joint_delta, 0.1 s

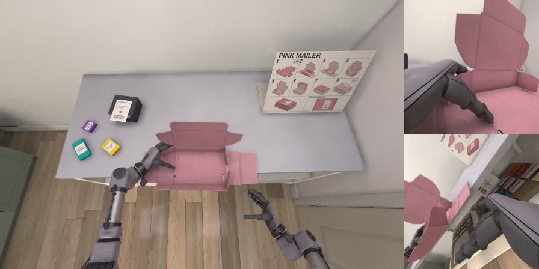R joints -37 23 80 151 -46 -44, 207 -210 765, 37 93 -7, 89 -38 -26, 96, tips 15 -12 123, 26 105 125, 5 106 125, -16 106 122, -40 102 103. L joints -8 12 90 93 -47 -43, 428 128 808, 13 -81 -56, -91 13 -40, 95, tips 27 9 124, 25 -98 126, 5 -104 125, -16 -103 122, -39 -100 104. Torso joints 597. Base. Camera 217 -2 1605, 36 -1 -93, -3 -100 0

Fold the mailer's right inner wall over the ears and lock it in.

R517500505483515523500t501499499i500500500m500500500r500500500l500500500 L499500475535499433501t476505496i500503501m500500500r500500500l500500500 T499
